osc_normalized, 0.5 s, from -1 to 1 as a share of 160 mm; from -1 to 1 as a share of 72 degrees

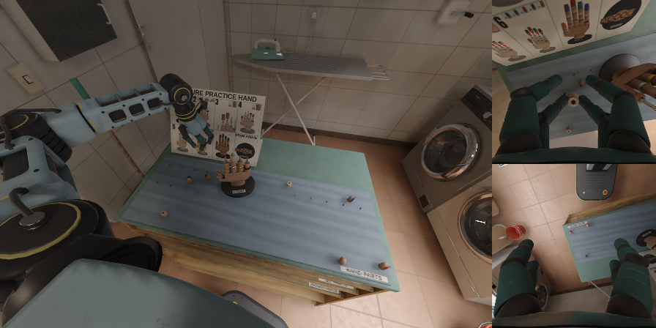R 333 -240 456, 0 0 -100, 0 100 0, 112, tips 19 -66 131, 19 66 131, -19 66 131, -19 -66 131. L 476 422 181, 18 1 -98, 1 -100 0, 32, tips 19 24 131, 19 -24 131, -19 -16 134, -19 14 133. Base. Head 29 49. Camera 121 38 631, 58 31 -75, 48 -88 0

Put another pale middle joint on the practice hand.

[0.001, -0.002, -0.001, 0.000, 0.000, 0.000, -1.00, 0.000, 0.000, 0.000, 0.000, 0.000, 0.000, 0.000, 0.000, 0.000, 0.000, 0.000, 0.000, 0.098, -0.716, 0.278, 0.003, -0.007, -0.311, 0.42, 0.000, 0.000, 0.000, 0.000, 0.000, 0.000, 0.000, 0.000, 0.000, 0.000, 0.000, 0.000, 0.000, 0.000, 0.000, 0.000, 0.000]
